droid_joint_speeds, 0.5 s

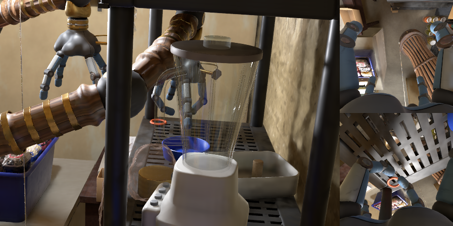R joints 41 111 -79 68 -71 109 65, 766 -308 44, -6 2 -100, -84 54 7, 17, tips 0 -18 163, 146 0 158, 0 18 163, -146 0 157. L joints 17 117 -74 88 -62 105 -11, 584 -64 87, 0 0 -100, 0 -100 0, 195, tips 0 110 179, 110 0 179, 0 -110 179, -110 0 179. Torso joints 405. Camera -194 -1300 462, 66 70 -29, 74 -67 6

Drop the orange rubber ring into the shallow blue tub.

[-0.16, -0.09, -0.01, -0.15, 0.11, 0.00, 0.08, 0.91, 0.000, 0.000, 0.000, 0.000, 0.000, 0.000, 0.000, 0.000, 0.000, 0.000, 0.000, 0.000, 0.00, 0.00, 0.00, 0.00, 0.00, 0.00, 0.00, 0.00, 0.000, 0.000, 0.000, 0.000, 0.000, 0.000, 0.000, 0.000, 0.000, 0.000, 0.000, 0.000, 0.000]
